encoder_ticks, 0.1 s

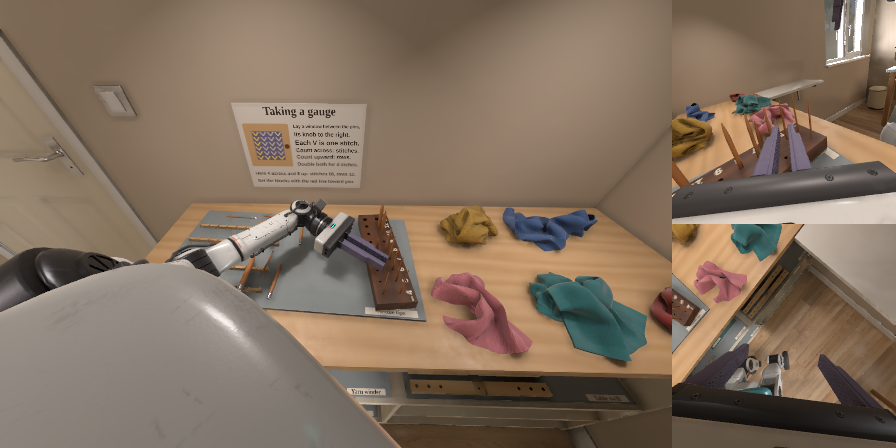R joints 6 114 34 134 -50 91 -109, 274 -280 331, 15 3 -99, -29 -95 -8, 128. L joints 17 43 -14 74 -56 80 -93, 483 220 96, 18 -96 -19, -98 -18 -3, 15. Torso joints 388. Base. Head 42 41. Camera 132 57 545, 56 51 -66, 67 -74 0
2119,3346,2432,3578,1479,3089,807,128,2245,2538,1892,2892,1412,2956,985,15,388,0,0,2048,2530,2517

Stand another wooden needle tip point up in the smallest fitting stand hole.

2120,3347,2433,3578,1479,3089,808,128,2202,2576,1929,2967,1405,2919,966,15,388,0,0,2048,2529,2517
